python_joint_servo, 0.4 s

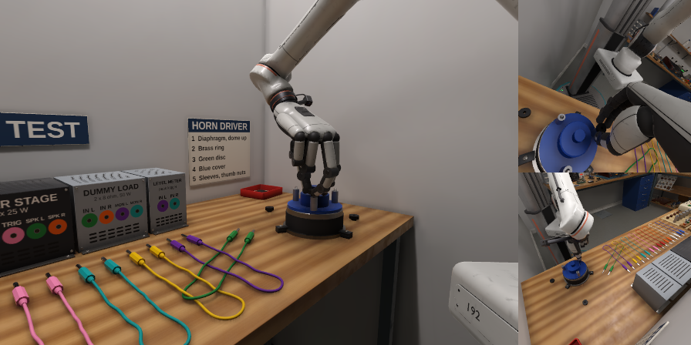R joints 52 31 88 -42 122 139, 324 -378 917, -2 -1 -100, -60 80 0, 16, tips 20 47 177, 34 84 178, 9 85 178, -14 61 80, -31 59 72. Torso joints 465. Base. Camera 422 260 1038, 4 -99 -14, -100 -4 0
arm.servo_j([0.912, 0.538, 1.530, -0.738, 2.136, 2.429])
arm.gripper.move(0.016)
arm.move_thumb(0.020, 0.047, 0.177)
arm.move_index(0.034, 0.084, 0.178)
arm.move_middle(0.009, 0.085, 0.178)
arm.move_ring(-0.014, 0.061, 0.080)
arm.move_little(-0.031, 0.059, 0.072)
torso.move(0.465)
base.move(0.000, 0.000, 0.000)

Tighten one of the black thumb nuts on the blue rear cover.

arm.servo_j([1.060, 0.515, 1.567, -0.378, 2.018, 2.903])
arm.gripper.move(0.002)
arm.move_thumb(0.023, 0.060, 0.173)
arm.move_index(0.032, 0.078, 0.176)
arm.move_middle(0.009, 0.080, 0.176)
arm.move_ring(-0.014, 0.061, 0.079)
arm.move_little(-0.030, 0.059, 0.073)
